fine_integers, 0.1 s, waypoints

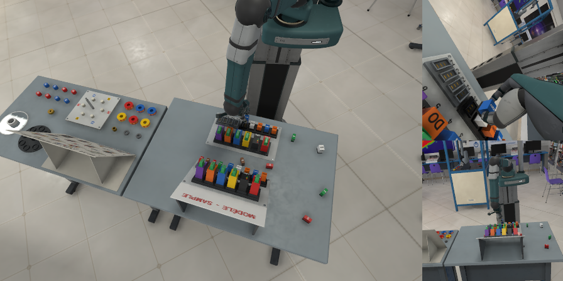R 315 -142 84, 6 30 -95, -99 13 -2, 12, tips 15 27 124, 15 63 125, 7 45 63. Base. Camera 1026 -186 1044, -51 -10 -86, -11 99 -5
31464,-14164,8358,-19110,21590,2684,1182,1484,2709,12408,1512,6307,12539,666,4475,6335,0,0,0

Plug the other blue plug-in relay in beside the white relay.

31565,-14411,6440,-18892,22120,2733,0,1699,4738,11734,1857,4150,11758,661,4487,6349,5,0,2
